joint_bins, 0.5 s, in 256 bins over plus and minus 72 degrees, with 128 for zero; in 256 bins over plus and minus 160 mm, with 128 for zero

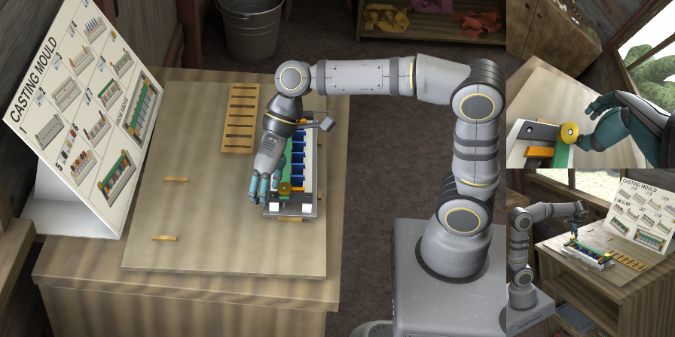R joints 12 -2 5 102 37 69 -80, 433 59 81, 0 0 -100, 46 89 -1, 36, tips 12 17 104, 21 65 105, 5 66 105. Torso joints 359. Base. Camera 348 1082 1112, 8 -72 -69, -99 -10 -1

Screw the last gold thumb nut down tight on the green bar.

129 126 125 131 128 138 114 130 128 126 128 128 128 128 128 128 128 128 128 128 128
